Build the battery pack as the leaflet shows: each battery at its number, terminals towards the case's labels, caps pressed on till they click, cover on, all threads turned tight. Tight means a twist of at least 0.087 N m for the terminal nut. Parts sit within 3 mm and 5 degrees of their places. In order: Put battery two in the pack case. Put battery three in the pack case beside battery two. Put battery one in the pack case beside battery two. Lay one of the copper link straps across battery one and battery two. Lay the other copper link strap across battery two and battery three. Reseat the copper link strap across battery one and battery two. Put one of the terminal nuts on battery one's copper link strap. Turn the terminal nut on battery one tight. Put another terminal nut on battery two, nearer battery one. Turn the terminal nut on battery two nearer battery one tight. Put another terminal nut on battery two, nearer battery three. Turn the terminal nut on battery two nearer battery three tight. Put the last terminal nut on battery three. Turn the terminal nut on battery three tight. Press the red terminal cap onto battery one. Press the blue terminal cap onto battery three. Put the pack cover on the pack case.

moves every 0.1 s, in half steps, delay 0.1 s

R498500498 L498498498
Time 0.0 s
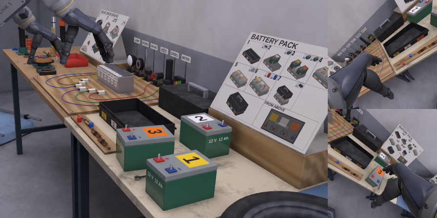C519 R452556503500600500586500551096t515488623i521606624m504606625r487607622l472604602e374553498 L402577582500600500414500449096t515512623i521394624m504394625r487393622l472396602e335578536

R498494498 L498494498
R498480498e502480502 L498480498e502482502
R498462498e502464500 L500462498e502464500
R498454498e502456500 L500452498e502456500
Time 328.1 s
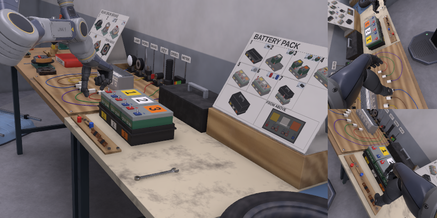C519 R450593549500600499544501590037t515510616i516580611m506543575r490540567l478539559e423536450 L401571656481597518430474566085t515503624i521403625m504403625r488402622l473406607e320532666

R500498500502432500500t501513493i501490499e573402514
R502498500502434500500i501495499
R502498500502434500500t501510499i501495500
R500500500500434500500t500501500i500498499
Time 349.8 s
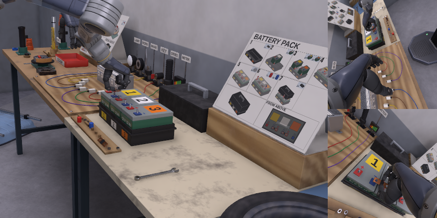C519 R464603585500600500586500551005t517532608i518559607m507545563r490543557l478541551e463526500 L401571657481597518430474566085t515503624i521403625m504403625r488402622l473406607e320532666

R500502498503500507500
R500506498506500513500
R498508498506500513500
R499510496507500509500
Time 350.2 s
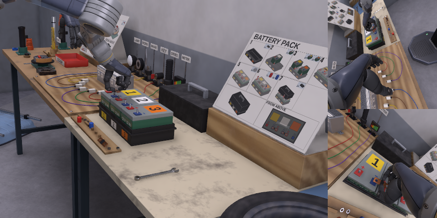C519 R464604585494600502586504551005t517532608i518559607m507545563r490543557l478541551e463526498 L401571657481597518430474566085t515503624i521403625m504403625r488402622l473406607e320532666

R498512498
R498514498
R498514498
R498514498
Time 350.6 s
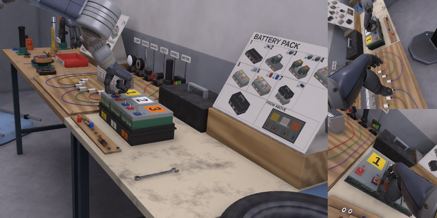C519 R463607585491599505586505551005t518532608i518559607m507545563r490543557l478541551e461528496 L401571657481597518430474566085t515503624i521403625m504403625r488402622l473406607e320532666

Rt500507496r499501499
R498506498
hold
hold
R498502498502500502500
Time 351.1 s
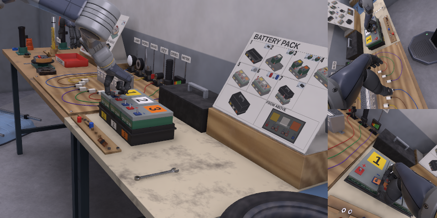C519 R464608585491599505586505551005t518531607i518559607m507545563r489543556l478541551e461529496 L401571657481597518430474566085t515503624i521403625m504403625r488402622l473406607e320532666

R500498498504500503500
R500496498508498503500
R501496496511496506500e496494477
R499500496509496506500
